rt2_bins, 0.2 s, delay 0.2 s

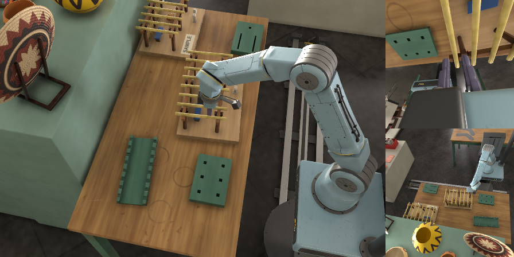R 543 -158 208, 1 0 -100, 6 -100 0, 21. Base. Camera 453 585 1294, 11 -52 -85, -98 -19 0

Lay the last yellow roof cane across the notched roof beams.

0 108 133 147 128 128 128 181 128 128 128
